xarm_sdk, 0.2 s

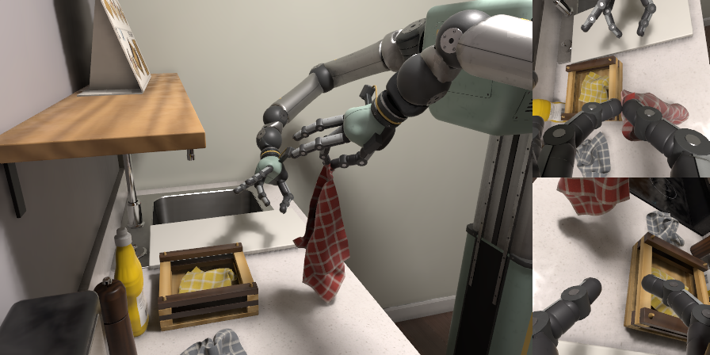R 531 -120 1072, 16 85 -51, 83 15 53, 35, tips 0 -27 145, 23 101 130, 0 26 147, -23 103 129. L 473 89 1245, 33 -63 -70, -88 6 -47, 0, tips 0 10 145, 23 -78 145, 0 -6 146, -23 -79 145. Base. Camera 774 753 1465, -23 -91 -33, -97 25 -1
right.set_servo_cartesian([531.0, -119.8, 1072.2, 133.8, -42.9, 135.9])
right.set_gripper_position(238)
right.move_thumb(0.0, -27.0, 144.8)
right.move_index(23.0, 101.2, 130.5)
right.move_middle(0.0, 26.0, 146.5)
right.move_ring(-23.0, 103.0, 128.7)
left.set_servo_cartesian([472.9, 89.0, 1245.1, -146.3, -32.6, -113.8])
left.set_gripper_position(0)
left.move_thumb(0.0, 10.4, 144.6)
left.move_index(23.0, -77.5, 144.8)
left.move_middle(0.0, -6.4, 146.4)
left.move_ring(-23.0, -79.5, 144.8)
base.move(0.0, 0.0, 0.0)

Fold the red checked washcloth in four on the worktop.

right.set_servo_cartesian([533.8, -107.0, 1071.5, 136.0, -50.0, 135.1])
right.set_gripper_position(240)
right.move_thumb(0.0, -27.4, 144.9)
right.move_index(23.0, 103.2, 129.2)
right.move_middle(0.0, 25.7, 146.6)
right.move_ring(-23.0, 102.6, 128.1)
left.set_servo_cartesian([472.7, 88.9, 1245.1, -146.3, -32.6, -113.9])
left.move_thumb(0.0, -16.7, 128.9)
left.move_middle(0.0, 33.1, 117.8)
left.move_ring(-23.0, -79.9, 144.5)
